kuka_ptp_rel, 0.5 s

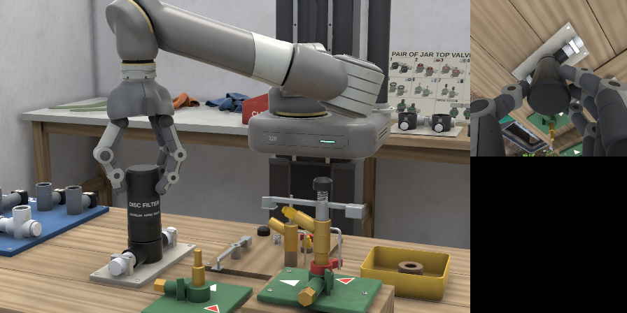R joints -34 91 -108 100 35 139 107, 591 -134 158, 0 0 -100, -70 71 0, 57, tips 0 -41 176, 30 24 178, 0 39 178, -30 24 178. Torso joints 771. Camera 1680 459 456, -91 -35 -21, -36 93 -1

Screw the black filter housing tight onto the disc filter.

PTP_REL {A1 -1.81, A2 -6.42, A3 5.43, A4 0.02, A5 2.17, A6 -11.36, A7 -26.84}
GRIP(65.1)
SET_thumb({thumb_x 0.0, thumb_y -1.8, thumb_z 0.0})
SET_index({index_x 0.0, index_y 17.3, index_z -0.7})
SET_middle({middle_x 0.0, middle_y 1.9, middle_z 0.1})
SET_ring({ring_x 0.0, ring_y 17.0, ring_z -0.8})
